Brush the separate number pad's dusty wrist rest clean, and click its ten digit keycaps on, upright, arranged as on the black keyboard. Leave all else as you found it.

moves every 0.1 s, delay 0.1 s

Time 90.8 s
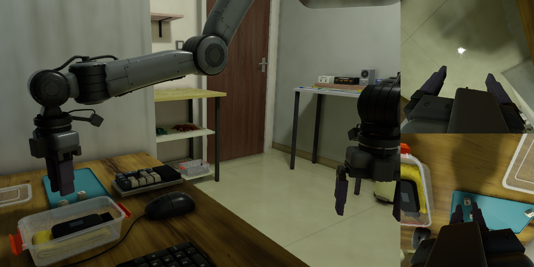C514 R426568394500600501418500558024e502498441 L582576383500600500402500522094e656510434

hold
hold
R500508500
R501515500499499500500
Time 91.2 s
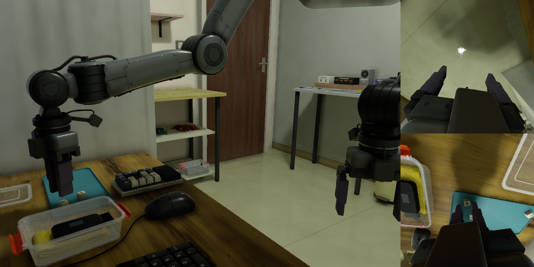C514 R425568394500600500418500558024e501497441 L582576383500600500402500522094e656510434

R501516500
R501514500500500500489
R500509500
R500504500
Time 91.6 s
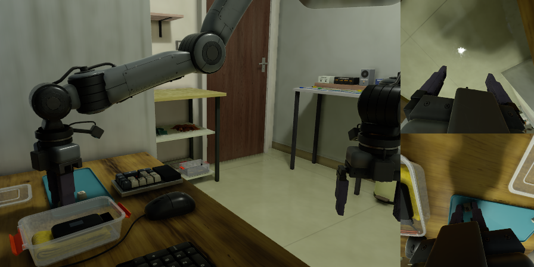C514 R426575394500600500418500557024e500496440 L582576383500600500402500522094e656510434

hold
hold
hold
R500501500
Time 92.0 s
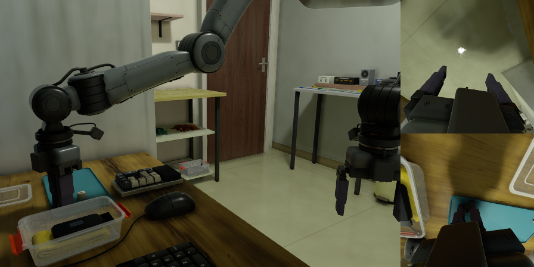C514 R426575393500600500418500557017e500496440 L582576383500600500402500522094e656510434

R500501500500500500495
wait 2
R500493500
R502484501500502500500
R510480509500507500500
R521482519500511500500
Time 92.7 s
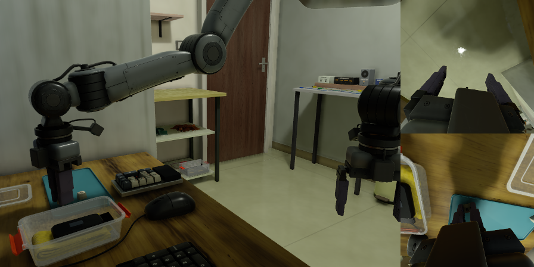C514 R426572394500600500419500558017e501497441 L582576383500600500402500522094e656510434

R531490529500512499500
R536498534500512499500
R537501536501512500500
R538501535501511500500
